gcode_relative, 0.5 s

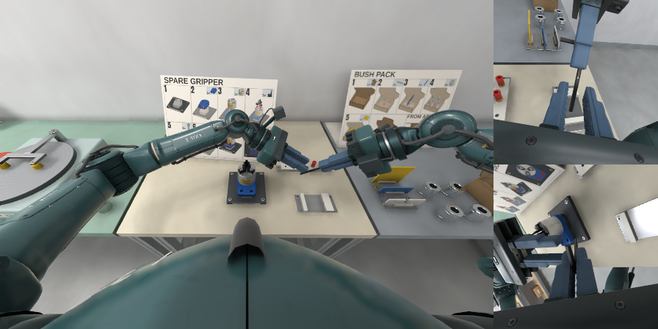R 393 -204 1019, 22 67 -71, -24 -67 -70, 4. L 408 -152 1009, -30 -87 -40, -95 32 0, 20. Base. Head 0 48. Camera 108 0 1340, 67 0 -74, 0 -100 0

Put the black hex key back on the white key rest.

T1 G91 G1 X0.0 Y0.0 Z0.0 A0.0 B0.0 C0.0 S0.0
T2 G91 G1 X-7.6 Y-20.7 Z-8.2
